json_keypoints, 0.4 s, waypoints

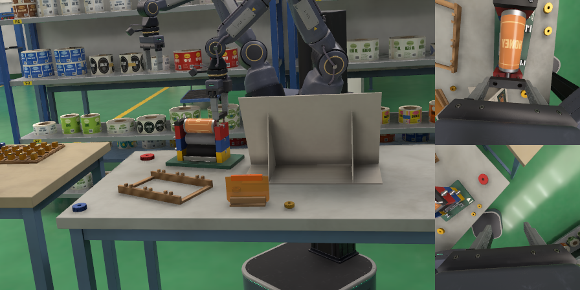R 428 -375 322, 0 0 -100, 0 -100 0, 70. L 435 34 182, 1 1 -100, -88 -48 -1, 75. Base. Camera 1567 1494 565, -58 -77 -26, -78 62 -8
{"right": {"points": [427.4, -374.5, 441.6, 427.6, -329.4, 321.6, 427.6, -419.7, 321.6]}, "left": {"points": [434.1, 33.4, 302.1, 393.0, 11.5, 181.7, 476.5, 56.7, 182.4]}, "base": [0.0, 0.0, 0.000]}

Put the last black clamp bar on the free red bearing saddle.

{"right": {"points": [427.3, -374.5, 441.7, 427.4, -329.4, 321.7, 427.4, -419.7, 321.7]}, "left": {"points": [434.5, 33.2, 286.0, 397.9, 13.6, 165.7, 472.6, 54.1, 166.3]}, "base": [-0.1, 0.0, 0.000]}
